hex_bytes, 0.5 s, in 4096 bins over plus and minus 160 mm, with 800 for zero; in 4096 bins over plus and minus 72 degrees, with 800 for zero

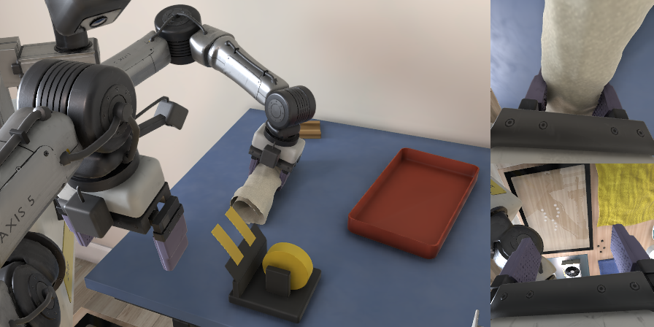R -132 367 452, 8 98 19, 92 0 -40, 94. L 26 627 964, -25 96 11, 88 28 -39, 52. Base. Camera 669, -2 53 85, 100 3 0

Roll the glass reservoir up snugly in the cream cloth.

80080080080080080000080377A8B68527FB800477800800800
